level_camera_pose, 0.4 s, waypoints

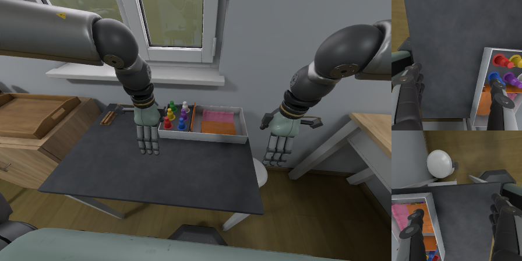R 253 383 286, 0 100 5, -9 5 -99, 126, tips 0 -76 145, 23 74 147, 0 74 146, -23 74 147. L -147 381 325, -1 100 4, 10 -4 99, 126, tips 0 76 145, 23 -74 147, 0 -74 147, -23 -74 147. Base. Head 5 48. Camera 569, 0 75 67, 100 0 0
R563596321500600505491505401126t500500500i500500500m500500500r500500500 L463595331499600504510496599126t500500500i500500500m500500500r500500500 B500500500 E500500

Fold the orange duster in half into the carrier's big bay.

done
